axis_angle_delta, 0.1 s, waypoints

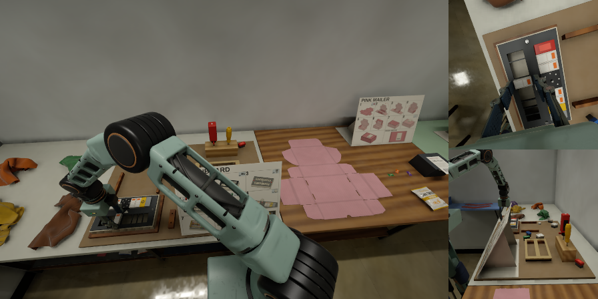R 310 556 82, 0 8 -100, 100 0 0, 53. Base. Camera 0 129 780, 69 -5 -73, -8 -100 0

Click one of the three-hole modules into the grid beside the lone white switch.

position: 0.4 -0.4 1.5; rotation: -0.30 0.65 -0.70 0.3
base: 0.0 -0.1 0.0
